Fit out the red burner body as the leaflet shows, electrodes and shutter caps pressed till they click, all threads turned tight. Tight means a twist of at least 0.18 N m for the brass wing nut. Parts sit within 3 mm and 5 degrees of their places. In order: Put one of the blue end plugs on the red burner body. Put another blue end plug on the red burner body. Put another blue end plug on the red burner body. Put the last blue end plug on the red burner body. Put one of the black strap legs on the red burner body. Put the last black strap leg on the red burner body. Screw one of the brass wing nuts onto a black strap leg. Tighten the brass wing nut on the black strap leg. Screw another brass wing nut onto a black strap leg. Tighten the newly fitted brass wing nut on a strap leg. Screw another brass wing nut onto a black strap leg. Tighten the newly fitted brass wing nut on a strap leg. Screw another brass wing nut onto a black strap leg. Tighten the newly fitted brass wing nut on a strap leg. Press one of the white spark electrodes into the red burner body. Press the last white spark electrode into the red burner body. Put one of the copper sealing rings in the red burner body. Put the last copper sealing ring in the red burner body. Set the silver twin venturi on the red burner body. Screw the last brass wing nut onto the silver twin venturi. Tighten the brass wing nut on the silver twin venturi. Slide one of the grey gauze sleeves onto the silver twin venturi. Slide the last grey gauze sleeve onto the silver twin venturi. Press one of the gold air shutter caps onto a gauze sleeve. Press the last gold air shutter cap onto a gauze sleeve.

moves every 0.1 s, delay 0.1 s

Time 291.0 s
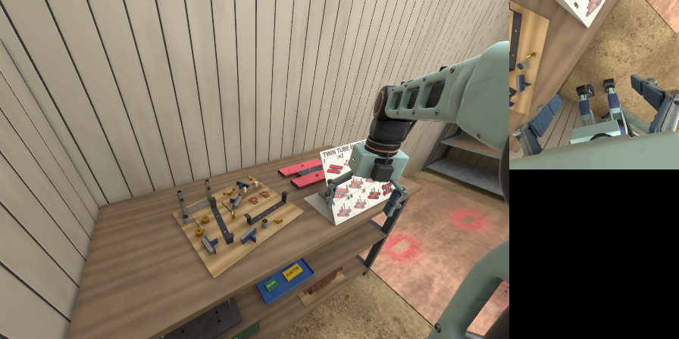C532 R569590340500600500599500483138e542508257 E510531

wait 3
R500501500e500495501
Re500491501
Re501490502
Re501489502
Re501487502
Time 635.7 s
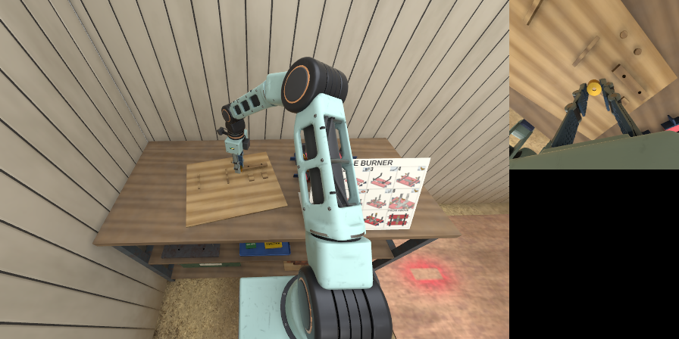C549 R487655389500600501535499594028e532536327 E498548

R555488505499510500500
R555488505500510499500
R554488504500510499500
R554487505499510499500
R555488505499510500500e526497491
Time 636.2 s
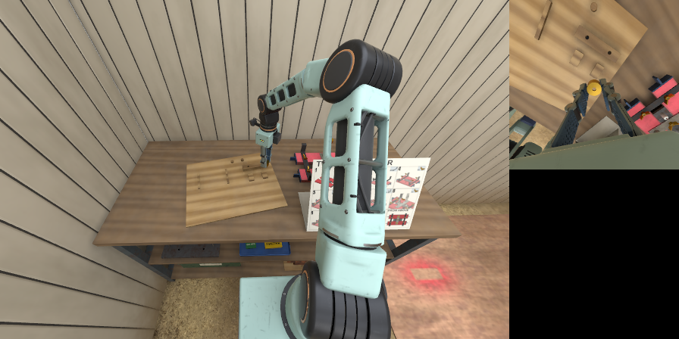C549 R515648392500600501551499586028e543531322 E498548

R555488506500510500500e526497491
R555488505500510500500e522498492
R554487505500510499500e520499493
R555488505500510499500e519501493
R555488505500511500500
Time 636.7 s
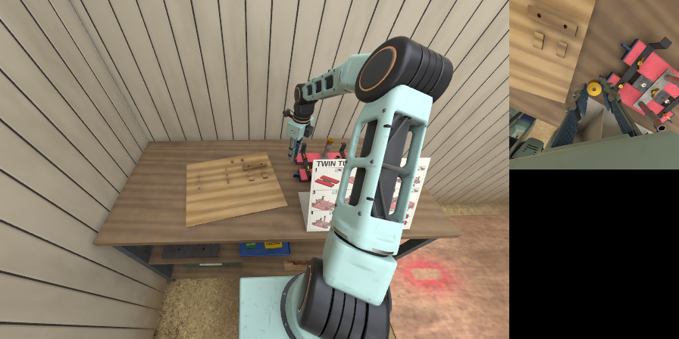C549 R545642394500600500567500574028e556529318 E498548

R555488505500511500500
R556488505500510499500
R555488505500510499500
R550489505500509500500
R545490504500509500500
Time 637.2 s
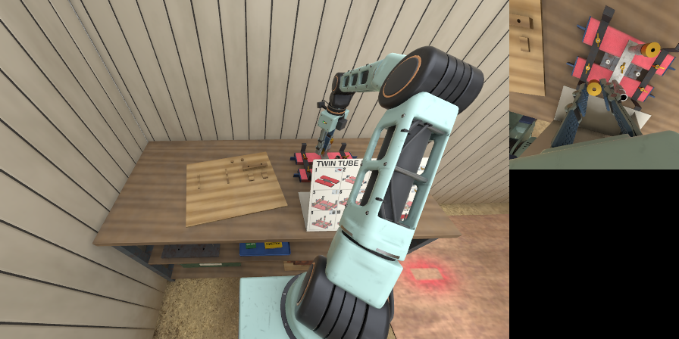C549 R578634397500600500581500558028e568534316 E498548

R534492503500506499500
R520495502500504499500
R509498501
hold
hold
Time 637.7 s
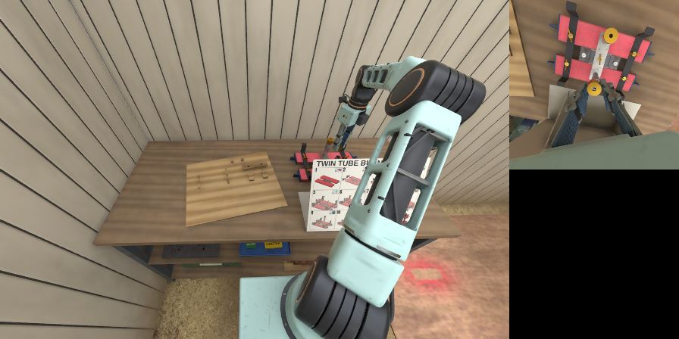C549 R592631399500600500586500551028e571537317 E498548

hold
R500503498502500498500
R500506496503500497500
R501511492504500494500
R502515489505500492500
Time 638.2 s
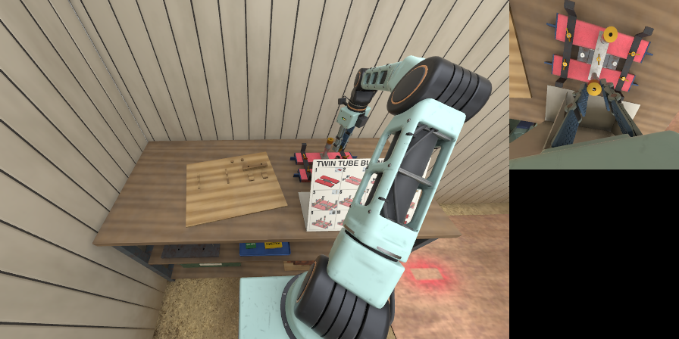C549 R592633397504600503586495551028e570533314 E498548

R501514491504500493500
R501511494503500495500
R502509497
R502506499
R502503501
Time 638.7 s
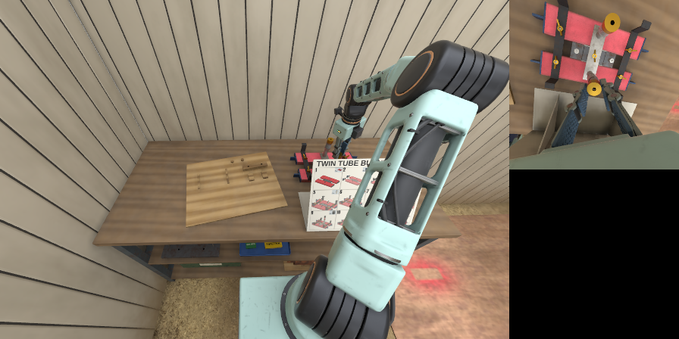C549 R592640394513599509585484550028e567529312 E498548

R502501502
R502501502498500503500
R502502502496500506500
R503503502495500508500
R502502501496500507500
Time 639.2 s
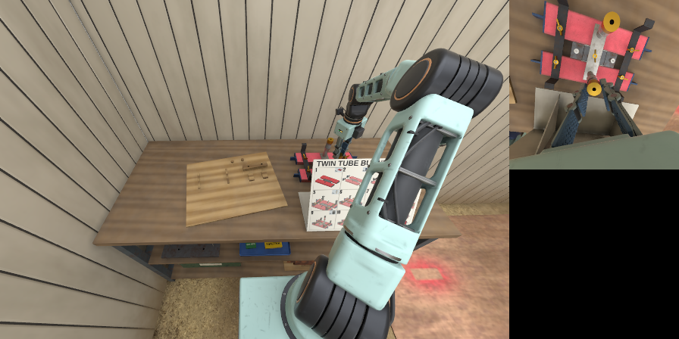C549 R593641395508600505586490551028e570533314 E498548

R502502501498500504500
R501501501499500503500
hold
hold
R501501500
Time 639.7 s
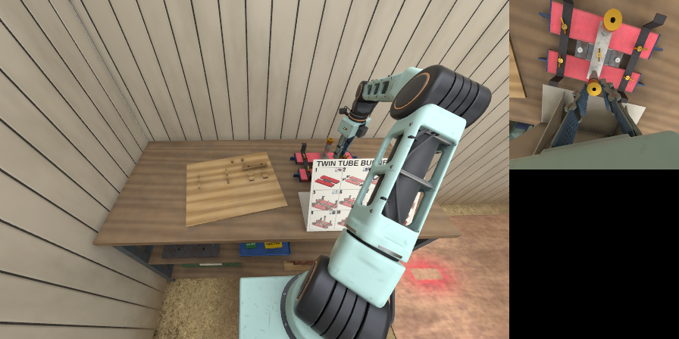C549 R594642395499600500586501551028e574538316 E498548

R501502500
R500504500
R500506500
R500507500
R500508500
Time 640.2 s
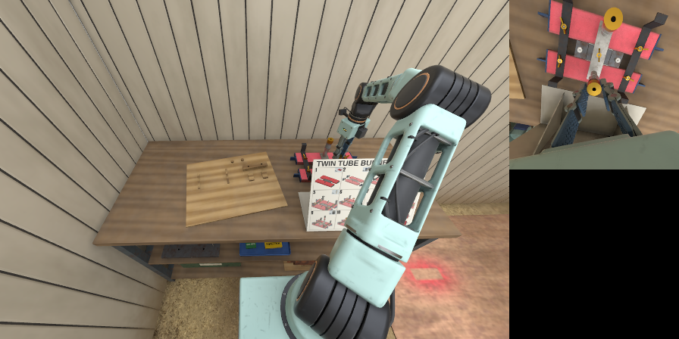C549 R594643395499600500586500551028e574539316 E498548

R500509500
R499510500
hold
hold
R500507500
R500504500
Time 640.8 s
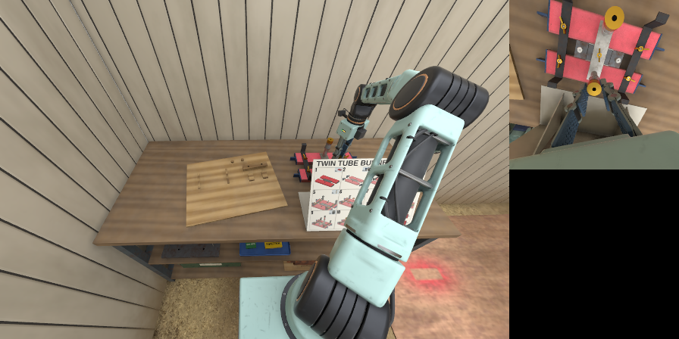C549 R594644395500600501586500551028e574539317 E498548

R500500500
R500497500
R500496500
hold
hold
R500497500500500500511
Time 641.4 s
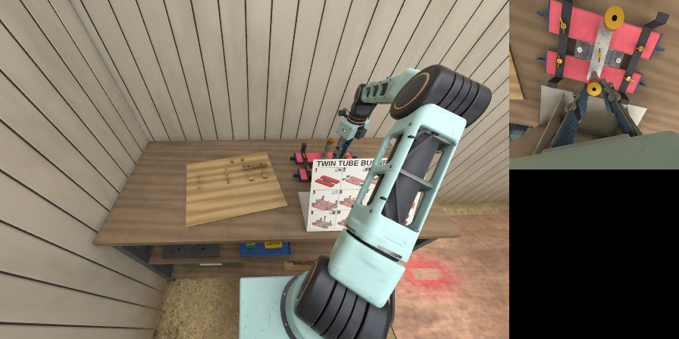C549 R594644394500600500586500551028e574538316 E498548

R500499500
hold
hold
hold
hold
